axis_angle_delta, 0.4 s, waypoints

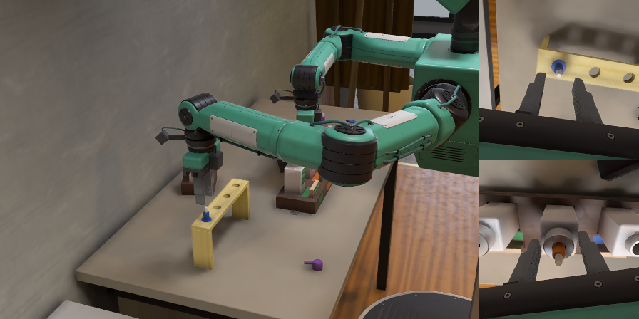R 449 85 132, 0 0 -100, 28 -96 0, 48. L 532 545 183, 0 0 -100, 6 -100 0, 35. Base. Camera -105 1645 867, 40 -81 -43, -90 -43 -3

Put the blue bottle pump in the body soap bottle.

right position: 0.0 0.1 0.1; rotation: -0.54 -0.51 0.67 0.7; gripper: 2.5
left position: 0.0 0.0 0.0
base: 0.0 0.0 0.0
